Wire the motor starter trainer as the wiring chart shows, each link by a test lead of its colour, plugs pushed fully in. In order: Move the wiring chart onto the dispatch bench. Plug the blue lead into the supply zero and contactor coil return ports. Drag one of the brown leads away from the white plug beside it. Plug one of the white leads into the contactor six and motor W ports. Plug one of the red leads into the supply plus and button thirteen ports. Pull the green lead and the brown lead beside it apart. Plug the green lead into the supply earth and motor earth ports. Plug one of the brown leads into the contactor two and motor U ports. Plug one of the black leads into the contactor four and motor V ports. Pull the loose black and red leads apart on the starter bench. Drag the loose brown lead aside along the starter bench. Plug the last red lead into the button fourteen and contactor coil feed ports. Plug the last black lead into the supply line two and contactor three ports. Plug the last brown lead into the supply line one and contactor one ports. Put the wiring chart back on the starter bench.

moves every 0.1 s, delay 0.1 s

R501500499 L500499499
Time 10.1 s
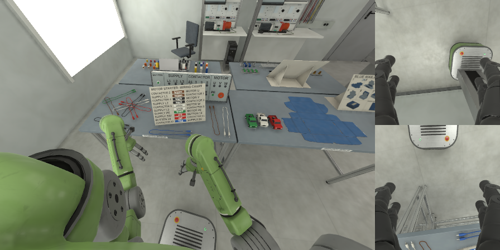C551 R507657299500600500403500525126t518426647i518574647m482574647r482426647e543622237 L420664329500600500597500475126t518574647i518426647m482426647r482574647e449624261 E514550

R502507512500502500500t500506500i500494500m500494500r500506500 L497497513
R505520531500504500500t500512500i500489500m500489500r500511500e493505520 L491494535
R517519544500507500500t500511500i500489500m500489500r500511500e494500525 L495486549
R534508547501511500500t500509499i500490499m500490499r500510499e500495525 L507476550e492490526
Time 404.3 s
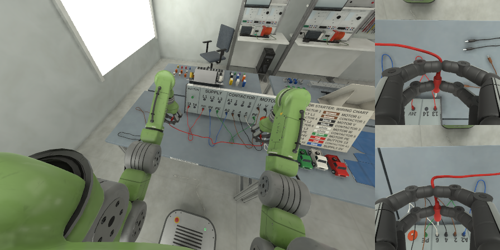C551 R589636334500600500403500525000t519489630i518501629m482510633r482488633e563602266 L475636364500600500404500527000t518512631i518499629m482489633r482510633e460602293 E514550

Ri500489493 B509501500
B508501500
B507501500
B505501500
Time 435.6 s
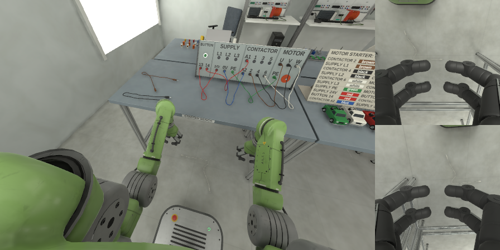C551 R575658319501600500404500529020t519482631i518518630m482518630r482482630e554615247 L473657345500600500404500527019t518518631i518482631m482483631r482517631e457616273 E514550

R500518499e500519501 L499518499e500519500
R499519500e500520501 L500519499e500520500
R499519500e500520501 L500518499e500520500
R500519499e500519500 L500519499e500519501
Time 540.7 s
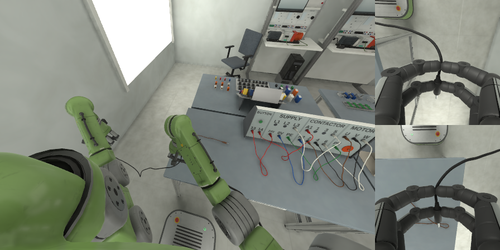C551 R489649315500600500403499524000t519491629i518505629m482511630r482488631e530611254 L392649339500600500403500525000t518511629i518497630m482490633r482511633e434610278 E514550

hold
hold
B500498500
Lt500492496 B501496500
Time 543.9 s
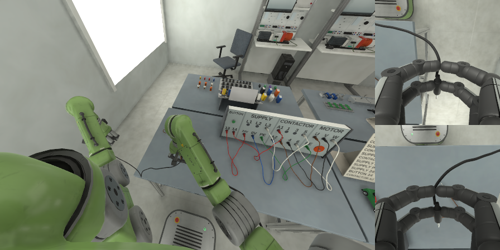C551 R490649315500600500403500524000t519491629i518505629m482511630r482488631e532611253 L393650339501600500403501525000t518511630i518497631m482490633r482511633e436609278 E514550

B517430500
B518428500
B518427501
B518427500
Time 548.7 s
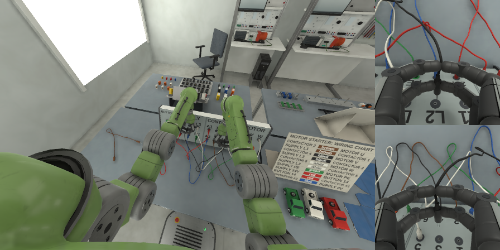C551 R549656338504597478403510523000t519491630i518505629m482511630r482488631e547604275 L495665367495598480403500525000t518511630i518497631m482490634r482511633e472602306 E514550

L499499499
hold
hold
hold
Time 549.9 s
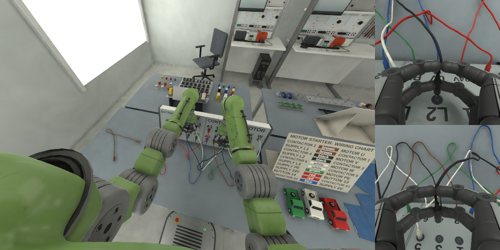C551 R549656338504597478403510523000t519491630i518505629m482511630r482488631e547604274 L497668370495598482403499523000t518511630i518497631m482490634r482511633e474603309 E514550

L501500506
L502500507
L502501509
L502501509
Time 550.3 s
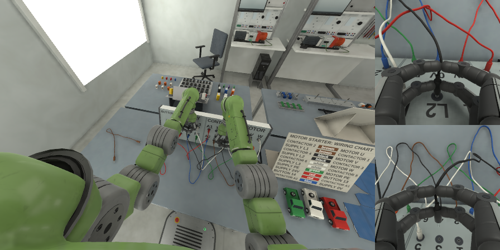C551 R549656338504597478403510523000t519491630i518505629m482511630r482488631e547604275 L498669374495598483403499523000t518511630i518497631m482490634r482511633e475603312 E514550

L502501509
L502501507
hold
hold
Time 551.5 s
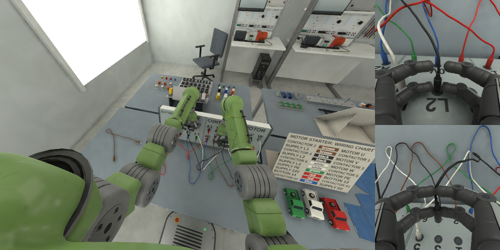C551 R548656337504597477403510523000t519491630i518505629m482511630r482488631e547604273 L498668375495598483403500523016t518517630i518485630m482484630r482516630e475602312 E514550

R503503507 L497478485e497501492
R506510519 L493478474499500500500r500500501e494501481
R509515529 L490481463e491500471
R510517530 L487487454497501501500
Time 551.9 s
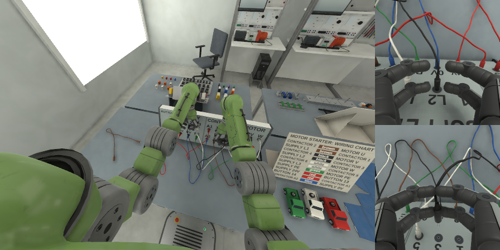C551 R549658341504597477403510523000t519491629i518505629m482511630r482488631e547604279 L497659370496599483403500523020t518518630i518482630m482482630r482518630e473601307 E514550

R508515525 L487492452496502501500
R504509514 L491496466
L496498485497501500500
hold
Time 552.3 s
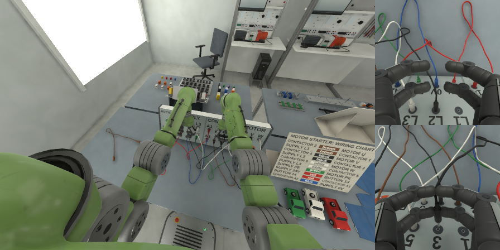C551 R552663352504597476403510523000t519491629i518505629m482511630r482488631e549605289 L492655353495598482403500525020t518518630i518482630m482482630r482518631e468601292 E514550

hold
L500500499
hold
R501502501502501500500
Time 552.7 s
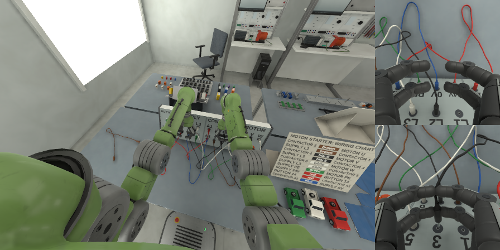C551 R552664352504597477403510523000t519491629i518505629m482511630r482488631e549606288 L492655352495598480403500525020t518518630i518482630m482482630r482518631e468600293 E514550

R502506504504502499500
R503508506504502499500
R502507506
R502505505502501500500
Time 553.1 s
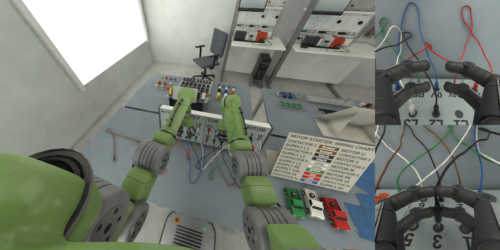C551 R553666354505598481404509525000t519491629i518505629m482511630r482488631e549609288 L492655352495598480403500525020t518518630i518482630m482482630r482518631e468600293 E514550

R502504505
R502503504
R502500505
R502499506
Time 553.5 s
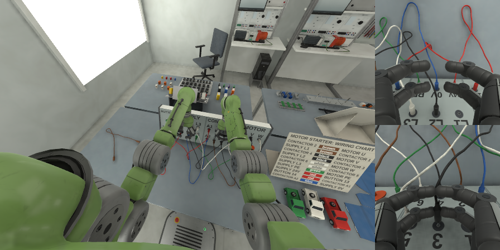C551 R554668357505598482404509526000t519491629i518505629m482511630r482488631e549609290 L492655352495598480403500525020t518518630i518482630m482482630r482518631e468600292 E514550

R503499507
R503501508
R502501509
R502501508
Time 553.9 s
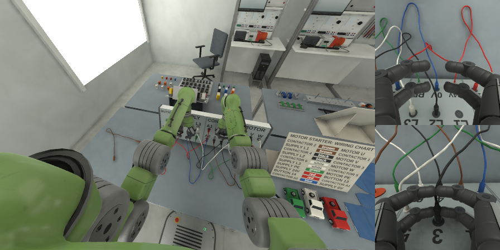C551 R555669360504598482404509526000t519491629i518505629m482511630r482488631e550608294 L492655353495598480403500525020t518518630i518482630m482482630r482518631e468600293 E514550

hold
hold
hold
R501500502t500507496 L500500500t500503500i500497500m500496500r500503499
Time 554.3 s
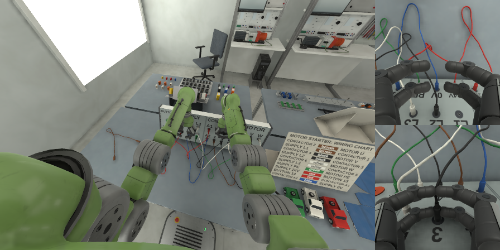C551 R555669362504598482404509527000t519491629i518505629m482510630r482488631e550607296 L492655353495598480403500525020t518518630i518482630m482482630r482518631e468600295 E514550

R500499499501500500500t500503498i500495496m500490495r500511494 L500498498t500509501i500491501m500491501r500509500
Rt499496501i500505500m500500499r500501498 Lt500513500i500487500m500488500r500513500
R500498500t499492501i500512501m500506500r500495499 L500499498i500490500
R500492500t500491502i500512501m500507500r500495499 Lt500505500e500503500
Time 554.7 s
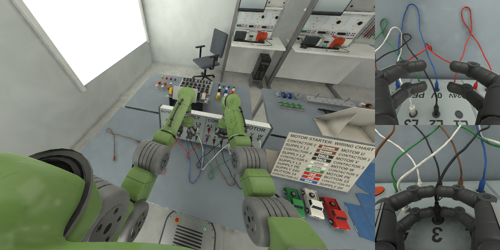C551 R555669360504599484404509527000t519491629i518506629m482511631r482487631e550609293 L492655352495598480403500525036t518526631i518474631m482475631r482525631e468600293 E514550

R499484497t500494501m500507500r500495500 L499499498500497500500t500501500
R497477487t500498500m500503500r500498500e500495501 L496499497502484503500m500499500e498505499
R494475476500501500500i500501500e499499495 L493499496504469506500e497506496
R492479470501508499500 L492500496504461507500
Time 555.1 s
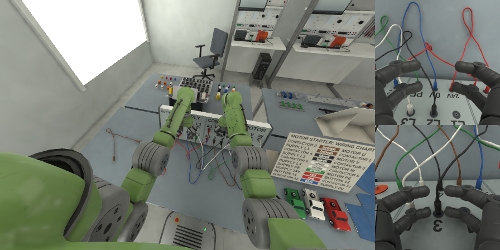C551 R554663358504598483404509527020t518482630i518518630m482518630r482482630e549607291 L491655351495598480401498516046t518531631i518469631m482470630r482531631e467601291 E514550

R491486469502518498500 L491500497504459507500
R492494474503528496500 L491500497504460506500e496508495
R492497481503535496500e498507491 L492500498505460506500e496511495
R492499484503537496500e499501494 L492501499504460506500e496509495
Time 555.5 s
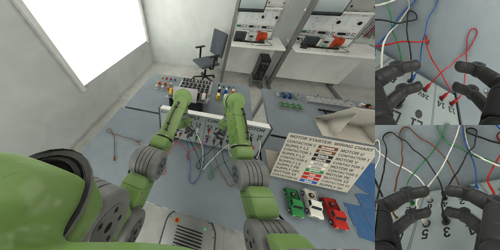C551 R551657348504599487413510549020t518482630i518518630m482518630r482482630e548611281 L488655351496599484409490459046t518531631i518469631m482469630r482531631e465603289 E514550

R492498484503538496500 L492499499504459505500e496506495
R492501482504538496500e499506490 L492501497504459505500e496509494
R492499482504538497500e499502492 L492500496504459505500e496509495
R493498482504538498500e499499492 L492499496504460504500e496507495
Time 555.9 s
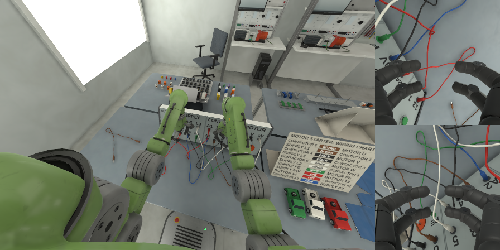C551 R548656341503599490452510587020t518482630i518518630m482518630r482482630e547613273 L485654350497599487448488415046t518531631i518469631m482469630r482531631e463605285 E514550

R493500482504538498500e500501491 L492500497503459504500e496507495
R493500483504537498500e499501491 L492500498503459503500e496507496
R492500483504537499500e499495476 L491500498503459503500e496509495
R492499483504538499500e499499477 L491500498504459503500e496506494
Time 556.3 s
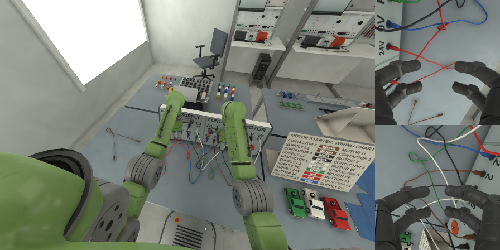C551 R545656336501600494504506600020t518482630i518518630m482518630r482482630e546615265 L482654350498600491505491401046t518531631i518469631m482469630r482531631e462608283 E514550

R492499483504539500500e499508481 L492500497504460503500
R493500482503538500500 L492501496503460502500
R493499484503535500500 L492499497503459501500
R496499490501523500500 L492499498503459501500
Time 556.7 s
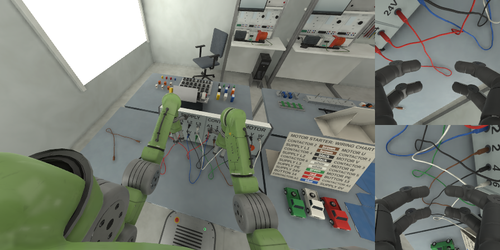C551 R541656329500600499556500583020t518482630i518518630m482518630r482482630e546617256 L478655350499600495560496420046t518531631i518469631m482469630r482531631e460609280 E514550

R498500496 L492500498503459501500
L492500498503459501500
L492501498502462500500
L495500498501476500500
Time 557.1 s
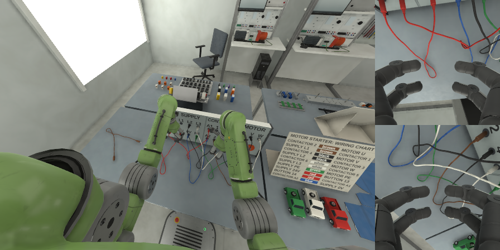C551 R540656327500600500572500570020t518482630i518518630m482518630r482482630e546619254 L475655349500600499595500468046t518531631i518469631m482469630r482531631e458610277 E514550

L498499498501491500500
hold
hold
hold
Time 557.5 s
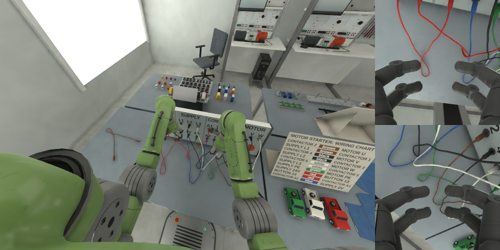C551 R540656327500600500572500570020t518482630i518518630m482518630r482482630e546619254 L473655349500600500599500490046t518531631i518469631m482469630r482531631e458611276 E514550

hold
B501502503
B504510511
B508521522
B512533534
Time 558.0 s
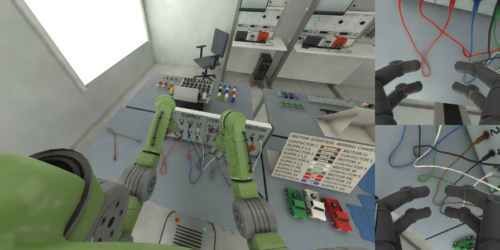C551 R540656327500600500572500570020t518482630i518518630m482518630r482482630e544619255 L473655349500600500599500489046t518531631i518469631m482469630r482531631e456611276 E514550

B516543544
B518551553
Le502506503 B519556558
B520560562
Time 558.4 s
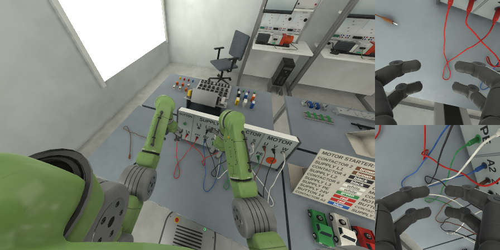C551 R539656327500600500572500570020t518482630i518518630m482518630r482482630e544619255 L472655350500600500599500489046t518531631i518469631m482469630r482531631e456611276 E514550

R501498496501500500500 B521560562
B520559562
Le501506505 B518554557
B516548551
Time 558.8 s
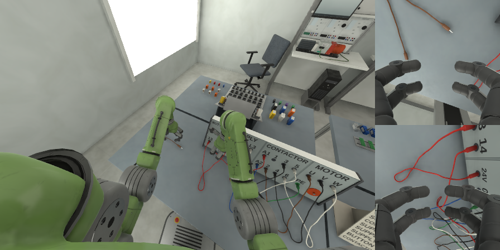C551 R540656326500600501572500570020t518482630i518518630m482518630r482482630e546619253 L473655348500600500599500489046t518531631i518469631m482469630r482531631e458611275 E514550

B514539541
B511530531
B507519520
hold
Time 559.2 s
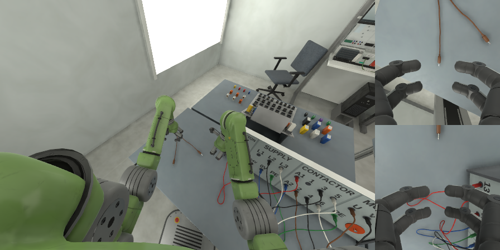C551 R541656326501600500572499570020t518482630i518518630m482518630r482482630e548619252 L474656348501600499599499489046t518531631i518469631m482469630r482531631e460612274 E514550

hold
L504498497
hold
hold
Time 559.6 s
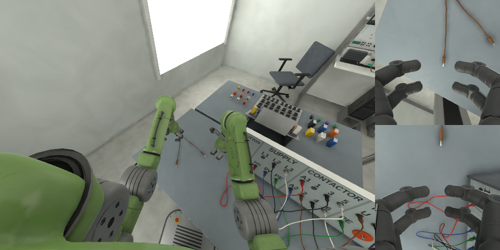C551 R541656326500600501572500570020t518482630i518518630m482518630r482482630e546619254 L474655349500600500599500489046t518531631i518469631m482469630r482531631e458612276 E514550

hold
hold
hold
hold
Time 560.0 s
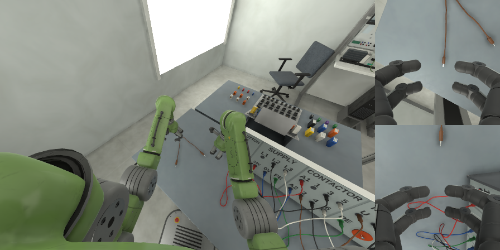C551 R540656327500600501572500570020t518482630i518518630m482518630r482482630e546619253 L473655349500600500599500489046t518531631i518469631m482469630r482531631e458612276 E514550

hold
R500503498t500499500i500501500r500499500 L502502496
R492519498t500494500i500506500m500506500r500494500 L505520485
R483537497t500488501i500512500m500512500r500488500 L508538472
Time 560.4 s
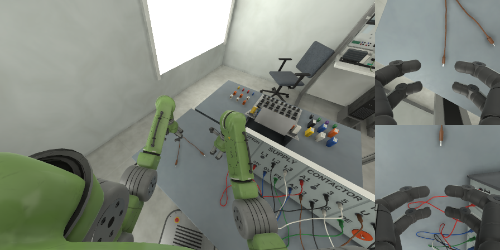C551 R540656327500600501572500570020t518482630i518518630m482518630r482482630e546620254 L473656349500600500599500489046t518531631i518469631m482469630r482531631e457613276 E514550

R480544495500501500500t500488502i500511500m500512500r500488500 L509545466
R481542495 L509543467
R487529496m500503500r500497500 L508543473
Rt500500499 L506543480500501500500
